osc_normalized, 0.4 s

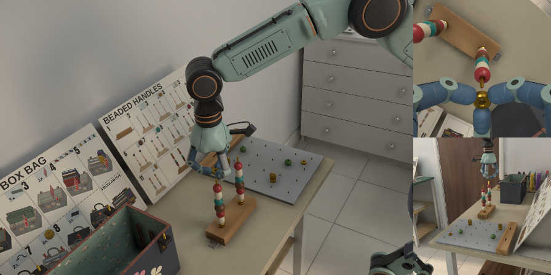R 529 241 1012, -1 0 -100, 17 99 -1, 14, tips 0 -15 132, 13 7 133, -13 7 132. Base. Camera 232 906 1610, 35 -75 -56, -93 -36 -10

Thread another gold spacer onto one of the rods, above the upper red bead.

[0.004, -0.002, -0.154, 0.000, 0.000, 0.000, 0.99, 0.000, 0.000, 0.000, 0.000, 0.000, 0.000, 0.000, 0.000, 0.000, 0.000, 0.000, 0.000]
